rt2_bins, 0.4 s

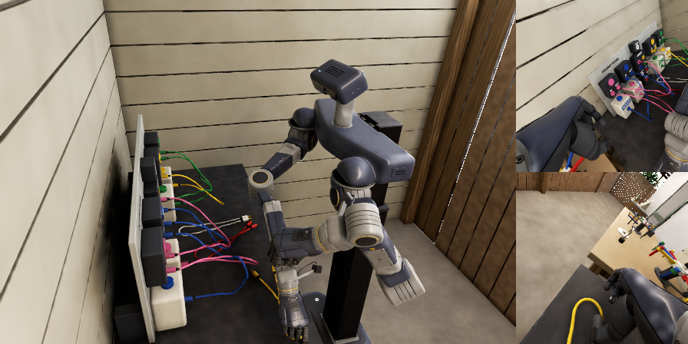R 283 381 25, 0 0 -100, -2 100 0, 31, tips 16 16 109, 16 80 111, 6 44 74, -10 40 66, -21 39 59. L 367 440 406, 12 -25 -96, -88 43 -22, 12, tips 15 -28 124, 16 -66 125, 6 -44 75, -10 -40 66, -21 -39 59. Base. Camera 589 1036 1014, -22 -83 -51, -97 24 2

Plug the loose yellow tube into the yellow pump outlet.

0 127 130 125 128 128 128 195 129 134 126 128 124 128 128 128 128 128 128 128 128 128 128 128 128 128 128 128 128 222 128 128 128 128 128 128 128 128 128 128 128 128 128 128 128 128 128 128
